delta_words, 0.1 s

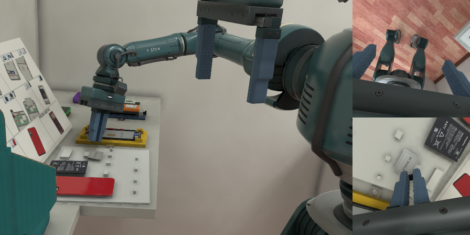R -179 363 899, -13 95 -28, -66 -29 -69, 8. L 73 99 468, 0 100 0, -45 0 90, 110. Camera 421, 2 31 95, 100 -8 0

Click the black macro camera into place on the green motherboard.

R right 20 up 2 near 7 tipnear 13 cw 10 tipright 7 close 1 L right 0
